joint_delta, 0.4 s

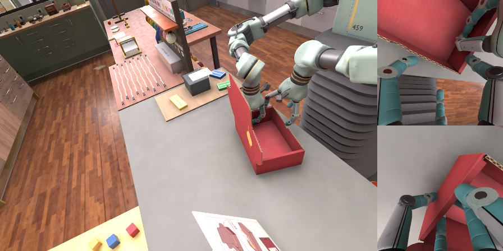R joints 73 24 -82 95 -143 113 139, 502 -94 33, 1 -1 -100, 30 95 -1, 6, tips 0 -14 144, 7 7 143, -5 7 142. L joints 96 13 -111 120 -131 74 47, 406 -36 68, 20 -21 -96, 68 -68 29, 103, tips 0 63 147, 50 -29 146, -50 -29 147. Torso joints 388. Base. Camera 864 428 650, -14 -72 -68, -89 39 -23

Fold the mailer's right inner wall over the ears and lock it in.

R496504503507501498502494t500506498i495494496m504495497 L542487526479613546438480t500476500i498501500m501501500 B500500500
